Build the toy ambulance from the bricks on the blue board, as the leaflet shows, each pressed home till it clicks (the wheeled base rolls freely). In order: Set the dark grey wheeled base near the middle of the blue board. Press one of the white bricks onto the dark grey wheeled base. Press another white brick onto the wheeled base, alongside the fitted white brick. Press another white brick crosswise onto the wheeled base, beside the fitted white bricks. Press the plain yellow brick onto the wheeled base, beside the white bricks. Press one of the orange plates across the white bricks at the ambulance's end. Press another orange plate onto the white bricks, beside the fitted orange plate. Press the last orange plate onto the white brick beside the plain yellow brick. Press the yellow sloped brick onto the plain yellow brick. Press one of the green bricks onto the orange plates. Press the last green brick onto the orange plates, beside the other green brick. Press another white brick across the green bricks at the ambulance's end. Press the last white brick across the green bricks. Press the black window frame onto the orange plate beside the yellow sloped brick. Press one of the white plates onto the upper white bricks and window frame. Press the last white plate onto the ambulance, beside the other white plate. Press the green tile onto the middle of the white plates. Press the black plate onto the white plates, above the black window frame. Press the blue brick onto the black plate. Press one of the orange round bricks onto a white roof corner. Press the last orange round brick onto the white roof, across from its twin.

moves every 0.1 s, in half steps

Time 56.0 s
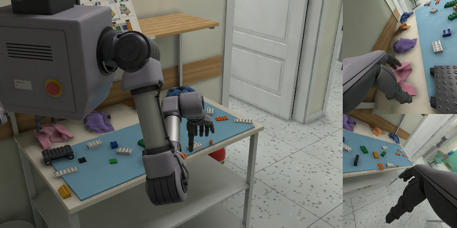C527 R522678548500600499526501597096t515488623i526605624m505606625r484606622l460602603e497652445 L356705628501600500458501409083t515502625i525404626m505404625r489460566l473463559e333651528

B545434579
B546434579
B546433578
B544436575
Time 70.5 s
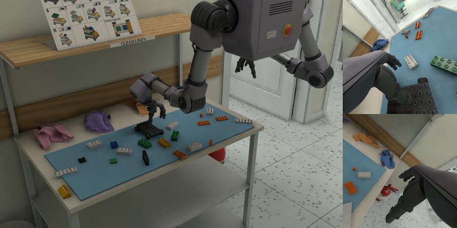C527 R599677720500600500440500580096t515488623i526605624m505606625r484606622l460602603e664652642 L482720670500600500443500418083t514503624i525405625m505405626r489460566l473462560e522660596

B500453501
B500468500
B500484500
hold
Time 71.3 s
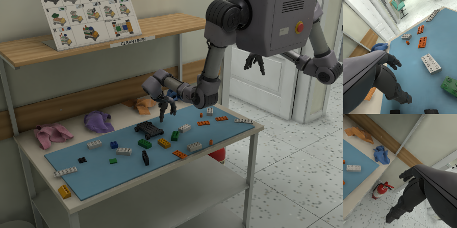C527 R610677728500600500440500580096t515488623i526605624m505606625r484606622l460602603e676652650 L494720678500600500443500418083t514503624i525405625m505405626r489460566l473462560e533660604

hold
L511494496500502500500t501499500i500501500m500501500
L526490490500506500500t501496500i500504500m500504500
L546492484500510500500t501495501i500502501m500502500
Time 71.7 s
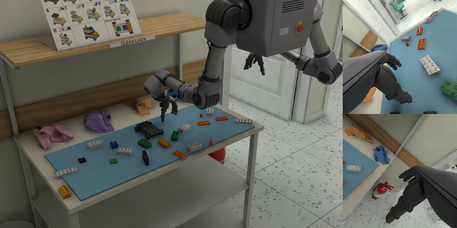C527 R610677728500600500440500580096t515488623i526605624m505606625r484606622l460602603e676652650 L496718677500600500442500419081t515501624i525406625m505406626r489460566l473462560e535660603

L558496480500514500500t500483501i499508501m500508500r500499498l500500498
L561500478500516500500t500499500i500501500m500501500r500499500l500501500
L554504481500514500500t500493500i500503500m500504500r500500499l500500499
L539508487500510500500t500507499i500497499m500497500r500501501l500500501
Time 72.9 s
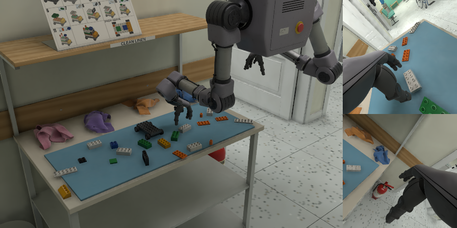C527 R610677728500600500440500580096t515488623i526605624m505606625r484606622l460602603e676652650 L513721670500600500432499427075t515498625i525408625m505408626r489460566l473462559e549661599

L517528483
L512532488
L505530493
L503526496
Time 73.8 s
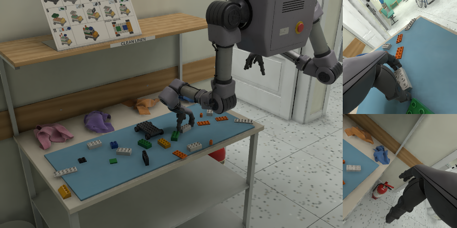C527 R610677728500600500440500580096t515488623i526605624m505606625r484606622l460602603e676652650 L515730667500600500432499427075t515498625i525408625m505408626r489460566l473462559e550662597

Lt500497500i500504500m500503500
L498500502t500494500i499507500m500507500
Lt500490500i499510500m500510500
Lt500489500i499511500m500511500
Lt500495500i499506500m500510500
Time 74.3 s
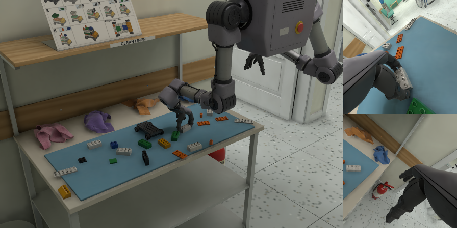C527 R610677728500600500440500580096t515488623i526605624m505606625r484606622l460602603e676652650 L515730668500600500432499427060t515492625i524417625m505416626r489460566l473462559e550662597

L500496500t501487500i500505500m500505499r500500499l500500499
L498482500500498500500t502472496i499511499m500510497r500500497l500500497
L494470499500492500500t503460491i499516498m500515495
L482464501500482500500i499517498r500500497
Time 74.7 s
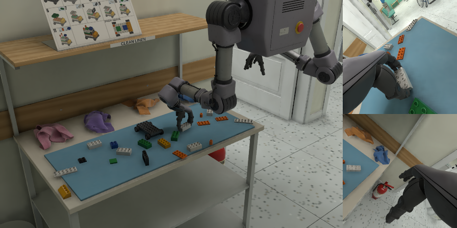C527 R610677728500600500440500580096t515488623i526605624m505606625r484606622l460602603e676652650 L515727668499600500433499426058t515490625i524417625m505417625r489460564l473462558e551662596

L467466500500472500500t503461491i498521497m500520495r500500497l500500498
L457472503500466500500t503463491l500500498
L455478502500464500500r500500497l500500498
L455482504500462500500t504462491r500500497l500500498
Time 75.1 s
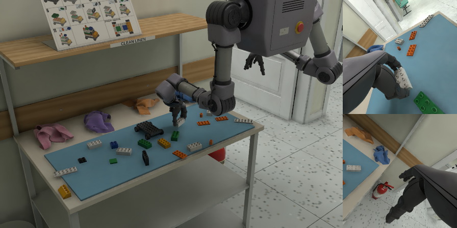C527 R610677728500600500440500580096t515488623i526605624m505606625r484606622l460602603e676652650 L507720668500600499452499412058t514489625i524417626m505417625r489460561l473462555e548662593

L455486502502460500500
L455488502502460500500r500499497l500499498
L457490503500462500500
L455492504500462500500
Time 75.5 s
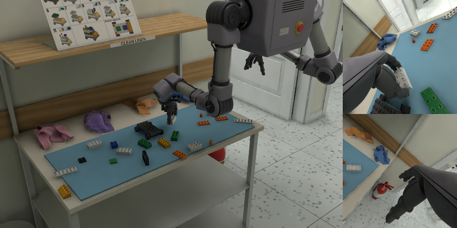C527 R610677728500600500440500580096t515488623i526605624m505606625r484606622l460602603e676652650 L498718669500600500478500402058t514489625i524417626m505417625r488459557l473462553e546662590

L455492504500460500500r500499499l500499499
L455494502500462500500
L455496502500462502500
L455496504500462502500t505462491r500499500l500499499
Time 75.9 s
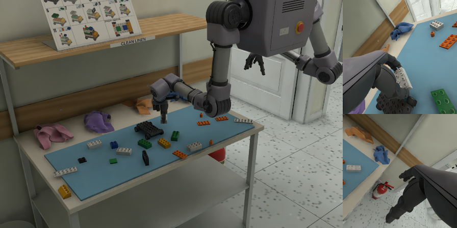C527 R610677728500600500440500580096t515488623i526605624m505606625r484606622l460602603e676652650 L488717669501600500506499400058t514489625i524417626m505417625r488458556l472461552e544662589

L455496504502460502500
L455498504502460500500
L455500502500460500500
L455502502500462502500
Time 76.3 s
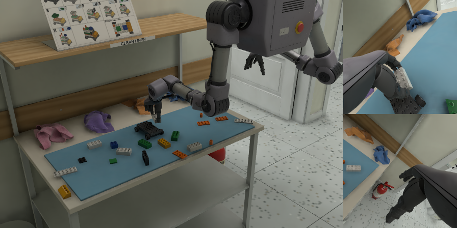C527 R610677728500600500440500580096t515488623i526605624m505606625r484606622l460602603e676652650 L480716670501600500530500405058t515489625i524417626m505417625r488457556l472460551e542662591

L457504503500462502500
L463506504500466502500
L467508502500472502500
L477512502500480500500
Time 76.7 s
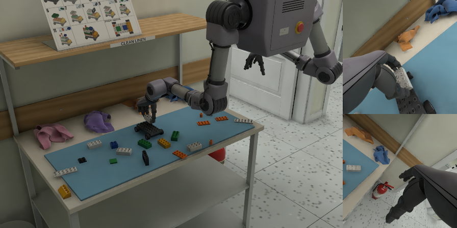C527 R610677728500600500440500580096t515488623i526605624m505606625r484606622l460602603e676652650 L471717671500600500555500416057t515489625i524417626m505417625r488457556l472460551e541662594

L484512501500486500500
hold
L498504500
hold
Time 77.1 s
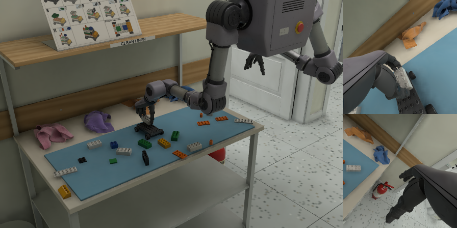C527 R610677728500600500440500580096t515488623i526605624m505606625r484606622l460602603e676652650 L468719671500600500560500420057t515489625i524417626m505417625r488457556l472460551e540661595

L500500500
Ll501502502
hold
Ll501502502
Ll500502502
hold
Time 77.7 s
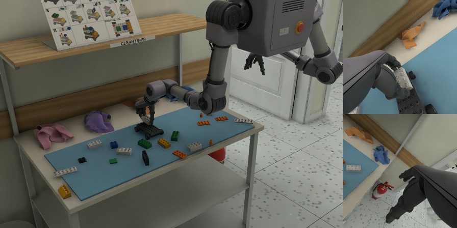C527 R610677728500600500440500580096t515488623i526605624m505606625r484606622l460602603e676652650 L468719671500600500560500420057t515489625i524417626m505417625r488457556l473463554e540661595

hold
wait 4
L500504498500500498500
L501508496501498494500
L499510496
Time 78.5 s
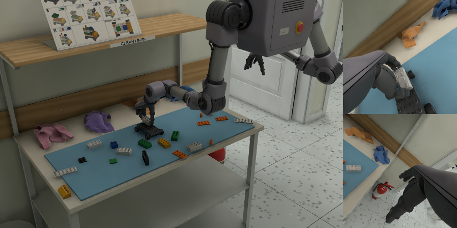C527 R610677728500600500440500580096t515488623i526605624m505606625r484606622l460602603e676652650 L469720670503600501560499420057t515489625i524417626m505417625r488457556l473464554e539661595

hold
L500506500
hold
L500504500
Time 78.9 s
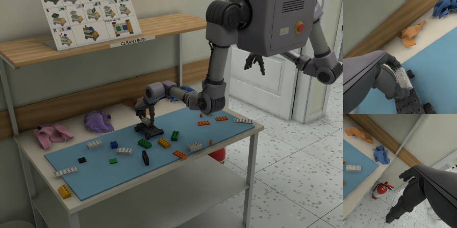C527 R610677728500600500440500580096t515488623i526605624m505606625r484606622l460602603e676652650 L469721670503600501560499420057t515489625i524417626m505417625r488457556l473464554e539661595

hold
hold
hold
hold
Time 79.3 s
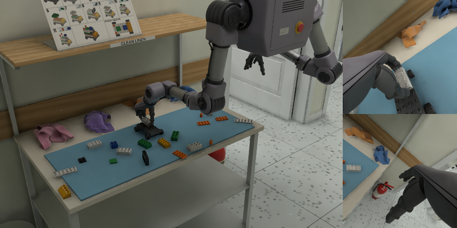C527 R610677728500600500440500580096t515488623i526605624m505606625r484606622l460602603e676652650 L468721670503600501560499420057t515489625i524417626m505417625r488457556l473464554e539661595

hold
L500502500
L500506500
L502512498
L507518495498500498500
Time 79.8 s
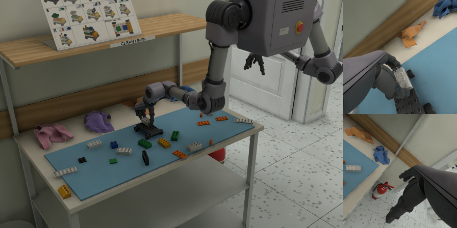C527 R610677728500600500440500580096t515488623i526605624m505606625r484606622l460602603e676652650 L468721671502600501560499420057t515489625i524417625m505417625r488457556l473464554e539661595

L510524490
L512528488496500497500
L512532488
L512530490
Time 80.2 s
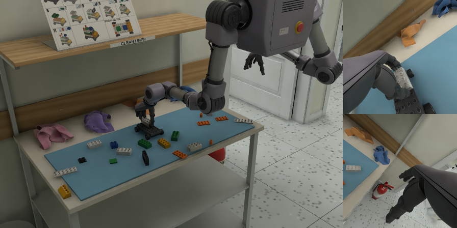C527 R610677728500600500440500580096t515488623i526605624m505606625r484606622l460602603e676652650 L469722670503600500560499420057t515490625i524418625m505418625r488457556l473464554e539661595

L512530488
L512528488
L507520493
L502512498500500500500
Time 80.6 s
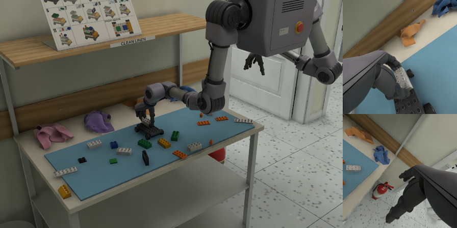C527 R610678728500600500440500580096t515488623i526605624m505606625r484606622l460602603e676652650 L469722670503600500560498420057t515490625i524418625m505418625r488457556l473464554e539661595

L502510498
hold
hold
hold
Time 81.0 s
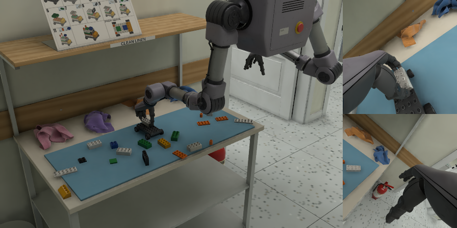C527 R610677728500600500440500580096t515488623i526605624m505606625r484606622l460602603e676652650 L468722670503600500560499420057t515490625i524418625m505418625r488457556l473464554e539661595

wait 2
L502506498500500500500t502480498i499510500m500510499
L500500500t501500500i500501500m500501500
L500500502502500500500t500501500i500499500m500499500
hold
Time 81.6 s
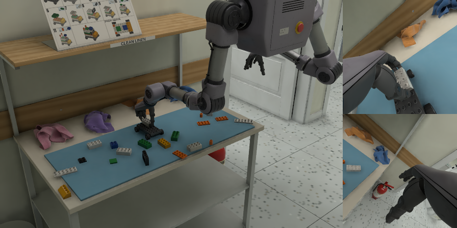C527 R610677728500600500440500580096t515488623i526605624m505606625r484606622l460602603e676652650 L468722670503600501560499420061t516493625i524417625m505417625r488457556l473464554e539661595

Lt500499500i500499500m500499500
L500500500t500500499i500499500m500499500
Lt500504500i500495500m500495500
Lt500508500i501491500m500492500r500502505l500500503
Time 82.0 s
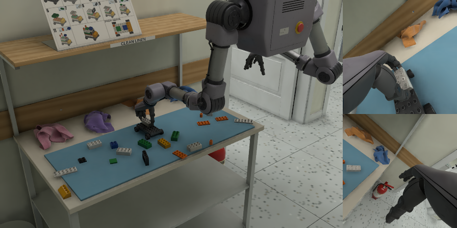C527 R610677728500600500440500580096t515488623i526605624m505606625r484606622l460602603e676652650 L468722671503600501560499420063t515493624i524415625m505415625r488457556l473464554e539661595

Lt500506500i501493500r500501505l500499504
Lt499500500i500499500m500498500r500501505l500499504
L500486500t500501500i500498500m500497500r500501505
L498468498t500503500i500496500m500495500r500501505
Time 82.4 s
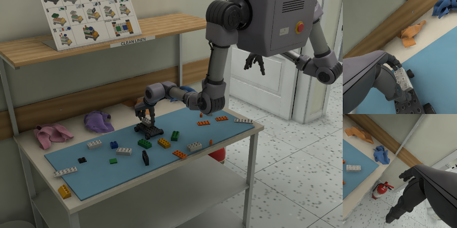C527 R610677728500600500440500580096t515488623i526605624m505606625r484606622l460602603e676652650 L468721671503600501560499420075t515498624i525409626m505408625r489459562l473463559e539661595

L490460474500492500500m500496500l500500501
L478464443500480500500
L467476413500470500500
L461486400498464502500
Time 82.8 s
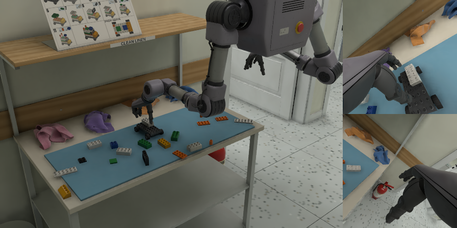C527 R610677728500600500440500580096t515488623i526605624m505606625r484606622l460602603e676652651 L464714661502600502569500428083t515502624i525404626m505404625r489460566l473463559e538661586

L458496393498462502500
L458500395500462502500
L456504393500462502500
L458506393498462502500
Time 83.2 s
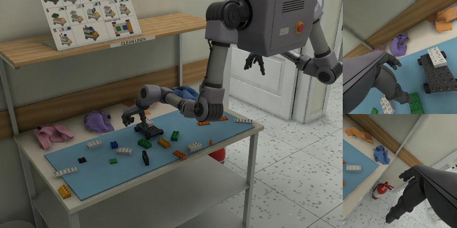C527 R610677728500600500440500580096t515488623i526605624m505606625r484606622l460602603e676652651 L456713639501600502586500449083t515502624i525404626m505404625r489460566l473463559e533658567

L458510395498462500500
L459512397498464500500
L462514406498468502500
L468518419498470502500
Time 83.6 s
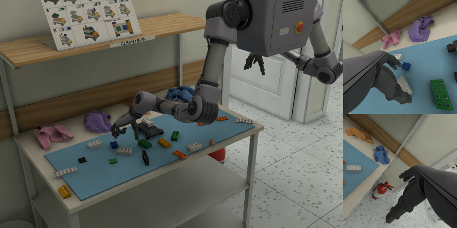C527 R610677728500600500440500580096t515488623i526605624m505606625r484606622l460602603e676652651 L447716618500600501596500472083t515502624i525404626m505404625r489460566l473463559e527651553

L478520441500478502500
L486520465500486500500
L493514482
hold
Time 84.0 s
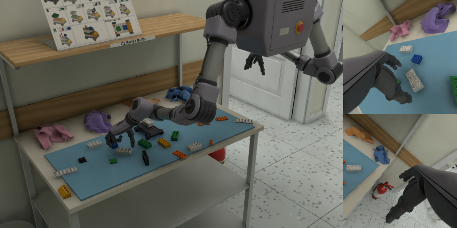C527 R610677728500600500440500580096t515488623i526605624m505606625r484606622l460602603e676652650 L444719609500600501599500484083t515502624i525404626m505404625r489460566l473463559e525649550

hold
hold
L502508513
L504516523
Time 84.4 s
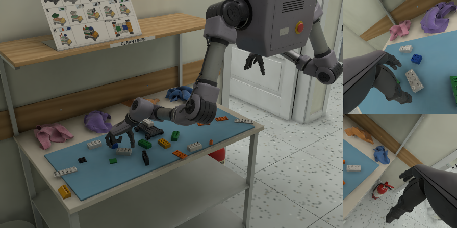C527 R610678728500600500440500580096t515488623i526605624m505606625r484606622l460602603e676652650 L444720610500600500599500484083t515502624i525404626m505404625r489460566l473463559e525649551

L505524527500498500500
L504528521
L503532515
L502530511500500502500
